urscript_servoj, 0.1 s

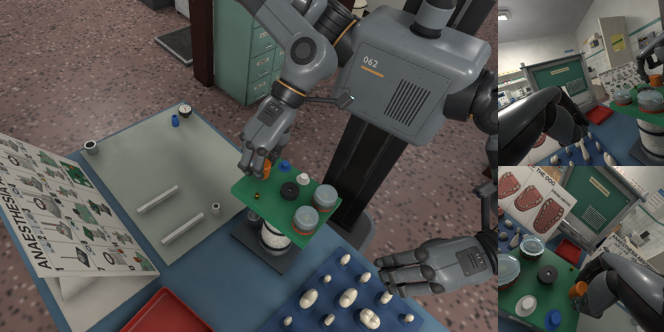R joints 113 78 -94 138 76 -74 94, 499 -96 240, -1 1 -100, 99 -11 -1, 23, tips 17 27 123, 25 66 125, 6 68 125, -13 41 58. L joints 11 42 7 135 66 -68 22, 530 178 235, 23 -53 -82, -84 31 -44, 0, tips 15 -38 123, 24 -49 124, 6 -50 124, -13 -51 121. Torso joints 611. Base. Camera 849 101 723, -53 -35 -77, -62 78 7
servoj([1.9681, 1.3543, -1.6349, 2.4095, 1.3185, -1.2950, 1.6371]) # right
rq_move(193) # right
set_thumb([0.017, 0.027, 0.123]) # right
set_index([0.025, 0.066, 0.125]) # right
set_middle([0.006, 0.068, 0.125]) # right
set_ring([-0.013, 0.041, 0.058]) # right
servoj([0.1972, 0.7415, 0.1277, 2.3642, 1.1498, -1.1835, 0.3883]) # left
rq_move(255) # left
set_thumb([0.015, -0.038, 0.123]) # left
set_index([0.024, -0.049, 0.124]) # left
set_middle([0.006, -0.050, 0.124]) # left
set_ring([-0.013, -0.051, 0.121]) # left
set_torso([0.611])
set_base([0.000, 0.000, 0.0000])

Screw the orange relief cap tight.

servoj([2.0344, 1.1782, -1.6516, 2.3188, 1.4451, -1.5773, 2.0884]) # right
rq_move(233) # right
set_thumb([0.018, 0.038, 0.121]) # right
set_index([0.024, 0.055, 0.122]) # right
set_middle([0.006, 0.062, 0.123]) # right
servoj([0.1973, 0.7416, 0.1271, 2.3680, 1.1481, -1.1845, 0.3915]) # left
set_thumb([0.016, -0.041, 0.122]) # left
set_index([0.024, -0.052, 0.124]) # left
set_middle([0.006, -0.050, 0.123]) # left
set_ring([-0.013, -0.052, 0.121]) # left
set_base([0.000, 0.000, 0.0003])
